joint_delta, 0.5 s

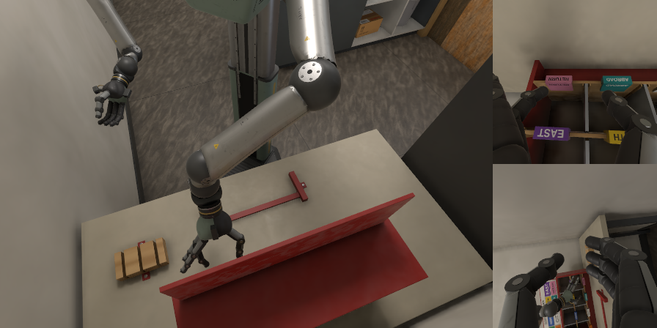R joints 35 64 -109 109 61 -9 -128, 500 -253 175, 93 33 -18, -16 -7 -98, 30, tips 0 -24 144, 23 23 146, 0 23 147, -23 23 147. L joints 74 37 -104 74 -57 -43 79, 669 367 117, 43 42 -80, -70 72 1, 75, tips 0 48 145, 23 -100 131, 0 -45 147, -23 -102 129. Torso joints 931. Base. Camera 764 523 858, -44 -30 -85, -52 85 -2

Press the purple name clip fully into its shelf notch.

R499499500499501501499501t500500500i500500500m500501500r500500500 L555422508409492578415499t500500500i500497497m500500500r500500500 T501 B500500500
